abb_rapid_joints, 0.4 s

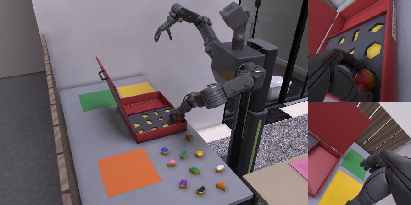R joints 46 110 -8 122 -73 81 -153, 353 -380 438, 0 0 -100, 100 0 0, 81, tips 13 -10 103, 18 89 104, 3 89 105, -11 90 102, -24 88 86. L joints 94 28 -127 126 27 -47 85, 390 9 63, 0 0 -100, -72 70 0, 39, tips 12 -13 104, 21 -64 105, 6 -64 105, -9 -36 47, -18 -35 43. Torso joints 731. Base. Camera 861 1223 951, -22 -83 -51, -96 27 -2
T_ROB_R: MoveAbsJ [46.4,109.6,-8.4,121.8,-72.6,81.2,-152.6], vmax, fine, tool0;
T_ROB_R: g_MoveTo 80.6;
T_ROB_R: Set_thumb [12.5,-10.3,103.3];
T_ROB_R: Set_index [17.8,89.0,104.3];
T_ROB_R: Set_middle [3.3,89.5,105.3];
T_ROB_R: Set_ring [-10.5,89.9,102.2];
T_ROB_R: Set_little [-23.7,87.8,85.8];
T_ROB_L: MoveAbsJ [94.0,27.9,-127.1,125.5,26.9,-47.0,84.9], vmax, fine, tool0;
T_ROB_L: g_MoveTo 38.8;
T_ROB_L: Set_thumb [12.4,-12.5,104.4];
T_ROB_L: Set_index [20.5,-64.3,105.3];
T_ROB_L: Set_middle [5.8,-63.6,105.4];
T_ROB_L: Set_ring [-8.6,-35.9,47.1];
T_ROB_L: Set_little [-18.3,-34.8,42.7];
Set_torso [730.6];
Set_base [0.0,0.0,0.0];

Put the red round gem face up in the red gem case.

T_ROB_L: g_MoveTo 46.4;
T_ROB_L: Set_thumb [12.4,-9.3,104.4];
T_ROB_L: Set_index [20.5,-67.8,105.3];
T_ROB_L: Set_middle [5.8,-68.3,105.4];
T_ROB_L: Set_ring [-8.6,-35.9,48.1];
T_ROB_L: Set_little [-18.3,-34.8,43.7];
